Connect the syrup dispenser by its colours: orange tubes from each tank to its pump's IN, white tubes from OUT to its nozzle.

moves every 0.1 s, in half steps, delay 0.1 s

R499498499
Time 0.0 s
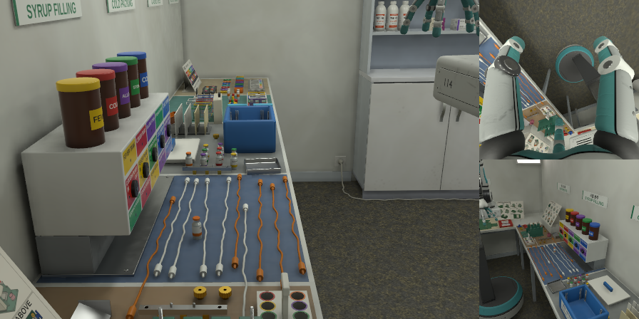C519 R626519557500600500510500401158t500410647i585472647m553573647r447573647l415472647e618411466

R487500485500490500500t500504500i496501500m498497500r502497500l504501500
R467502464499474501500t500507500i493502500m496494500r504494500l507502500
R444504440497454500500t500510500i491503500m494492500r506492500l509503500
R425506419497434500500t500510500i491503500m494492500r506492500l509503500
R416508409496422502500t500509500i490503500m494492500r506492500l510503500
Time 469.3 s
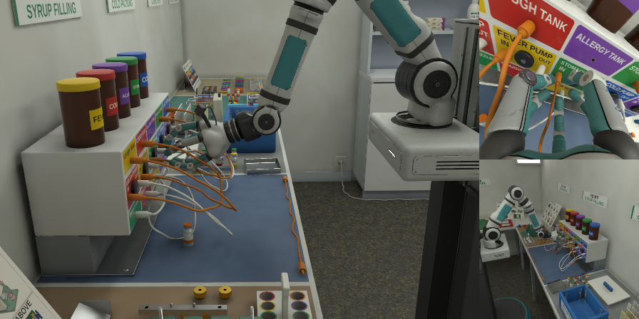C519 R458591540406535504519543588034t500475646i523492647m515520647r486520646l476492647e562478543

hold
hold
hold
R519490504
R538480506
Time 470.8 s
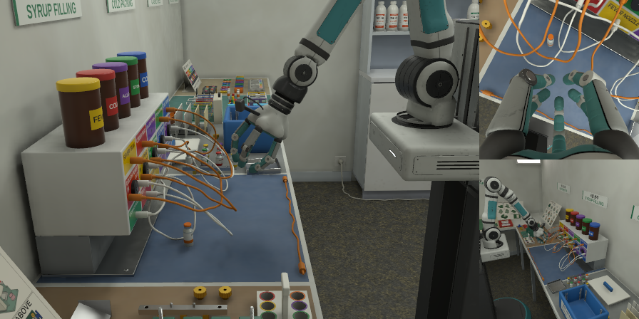C519 R509595524460591490538526589033t500475646i523492647m515520647r486520646l477492647e599462545

R571514397511472447500
R565508391510470463500
R562506389506466479500
R558510387501464490500
R552530393501466493500
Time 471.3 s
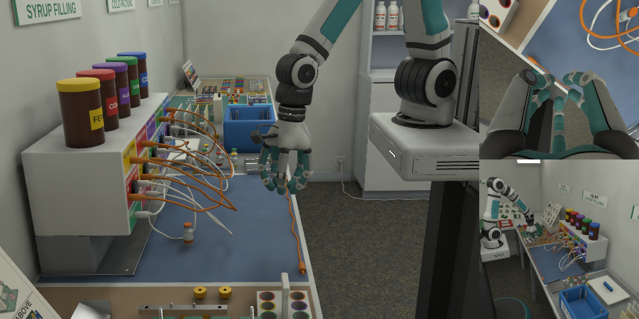C519 R525598498490599493519509598033t500475646i523492647m515520647r486520646l477492647e595463538

R547550405504472490500
R527558438505482488500
R510554474504492490500
R503532494503498494500
R503510500
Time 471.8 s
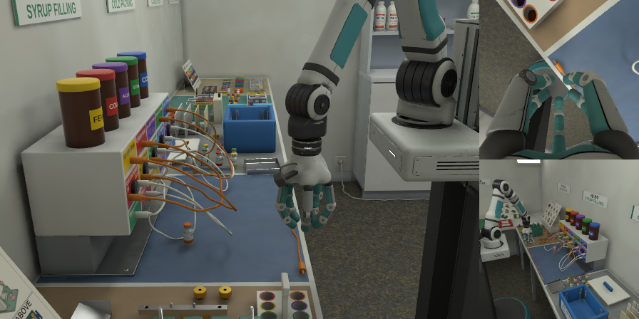C519 R533611481500600497502503600033t500475646i523492647m515520647r486520646l477492647e584469524

hold
hold
hold
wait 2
R499530501
R497562500
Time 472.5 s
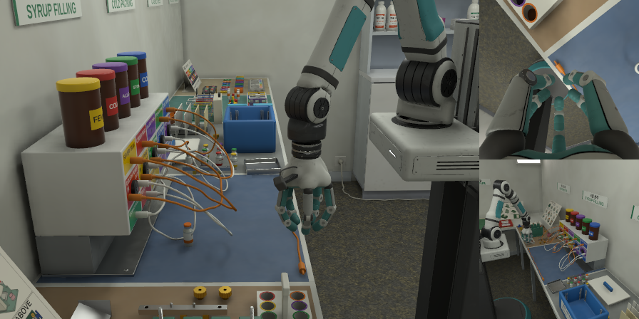C519 R533612481499600496502504600033t500475646i523492647m515520647r486520646l477492647e584470523

R499574499
R499568499
R500562500
R501554501
R501538501
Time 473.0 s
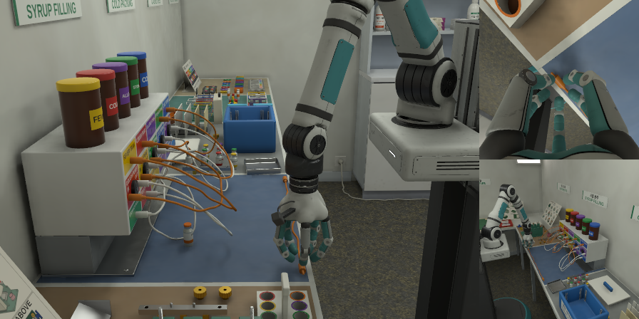C519 R533632480500600497502503600033t500475646i523492647m515520647r486520646l477492647e571480513

R501524501
R501512501
R501506501t500501500i498501500m499499500r501499500l502501500
Rt500501500i498501499
R501502501t500502499i495502498m498497498r502497498l504501498
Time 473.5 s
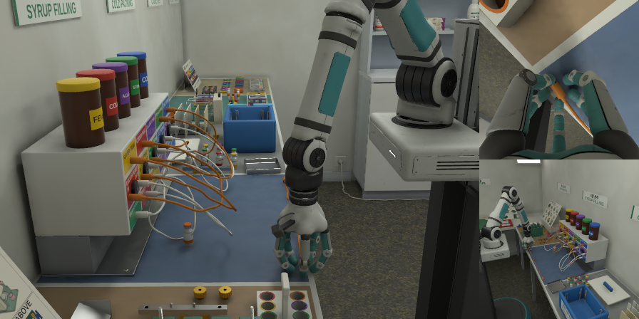C519 R533636480500600496502504600032t500476646i522493647m514520647r486519646l478493647e569483512

R503502500t500502499m498497498
R503500500499500499500m498497499l503501499
R503498503490500499500t500501500r501499500
R503494506482500499500
R502492507479500499500
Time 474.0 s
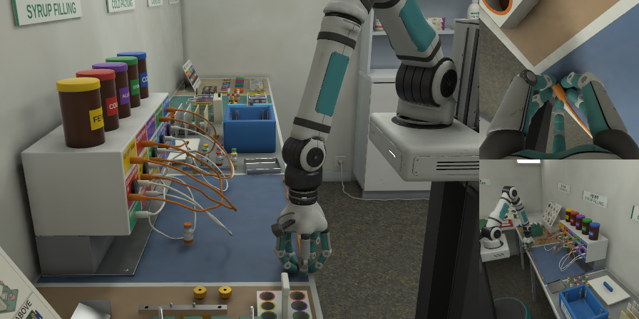C519 R533636480500600491502509600027t500478645i518494645m512517645r488517645l481494645e569482512

R502492507479500499500r501499500
R500492506479500502500t500501500i499500500
R503494506479498502500
R503494506479498499500
R502494507476500500500m499499500r501499500l501500500
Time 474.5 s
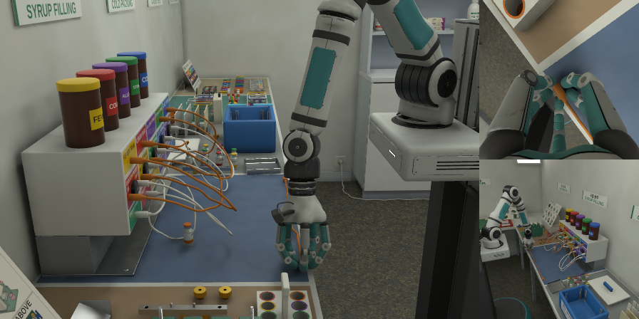C519 R533634481500596470501530596026t500478646i518494645m512516645r488517645l481494645e567480519

R502492507473500500500
R502494507470500500500t500501500
R500494508466500501500i499500500
R500494511462500503500
R500494511460500502500t500501500r501498500
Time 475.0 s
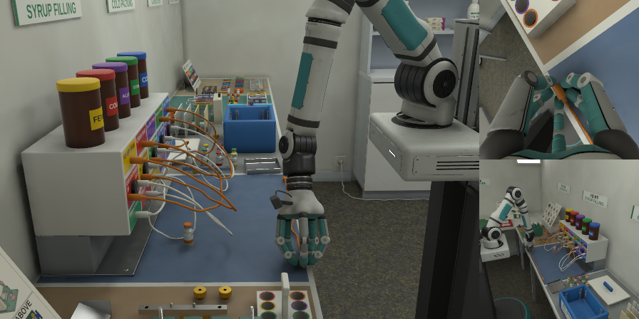C519 R533633482499583444502556583025t500479646i517494645m511516646r488516646l482494645e560483527

R500496511460500502500i499501500l501501500
R500496511460500502500t500501500m499499500
R502496513460500502500t500502500r501499499
R502498513460500502500i499500500m499498500r501499499
R503498511465500500500m499498499r501499499l501500499
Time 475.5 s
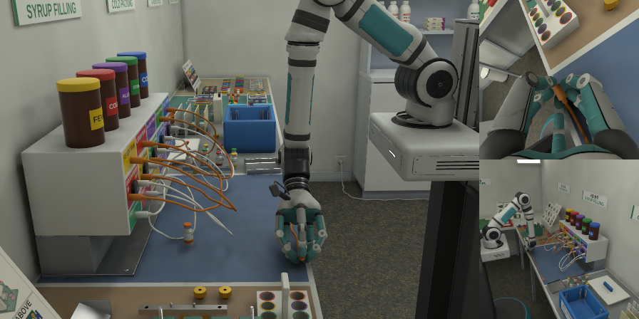C519 R533631484498557418501582557022t500480646i516495645m511515646r489514645l483495645e546495537

R503498508476500500500
Rt500501500i499501500r501499500l501500500
hold
hold
Ri499500500m499499500r501499500l501500500
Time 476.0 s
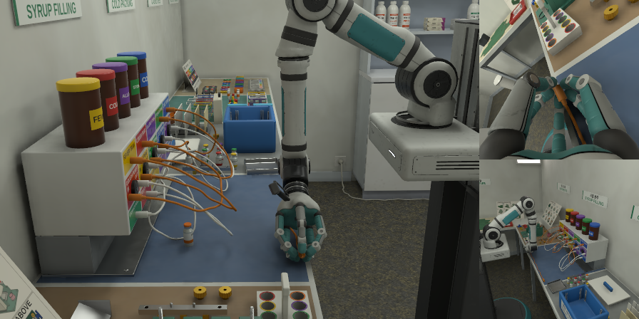C519 R533631484498548412501588548019t500481646i515495645m510514645r490514645l484495645e542499540

Rt500501500
Rt500505497i495501497m496495497r504495497l506502497
R501496501t500509496i489503494m493491494r507490494l511504494
Rt500513492i483505489m489486489r511485489l517506489
R501496501t500515491i481506487m488484488r512484487l519506487
